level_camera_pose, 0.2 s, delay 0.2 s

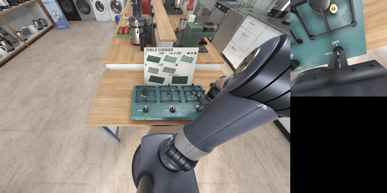R 365 556 297, 0 100 0, 100 0 0, 11. Base. Head 0 55. Camera 655, 0 82 57, 100 0 0
R591639324500600500600500500011 B500500500 E500500

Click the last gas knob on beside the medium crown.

R591638324500600500600500500026
